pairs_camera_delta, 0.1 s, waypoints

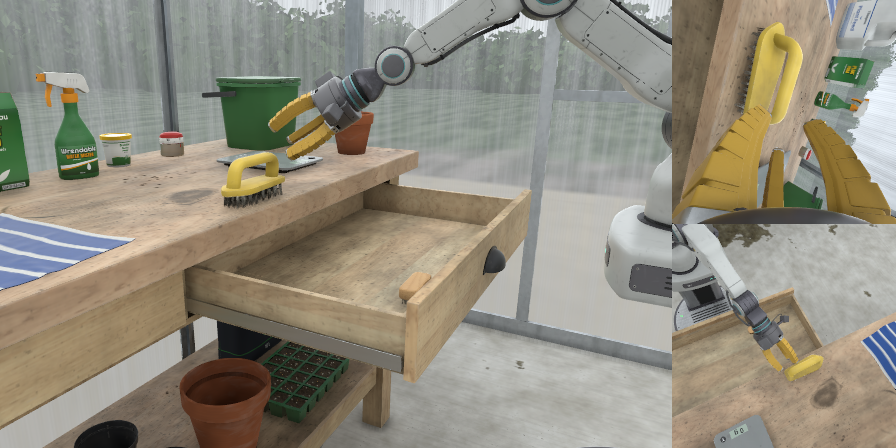R -96 -158 1040, -82 48 32, -58 -65 -49, 47. Camera 411, 1 -96 -28

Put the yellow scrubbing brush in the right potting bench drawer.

position x=+1 y=-2 z=+2 rotation rx=-7.0 ry=+5.8 rz=-3.0 grip=-1
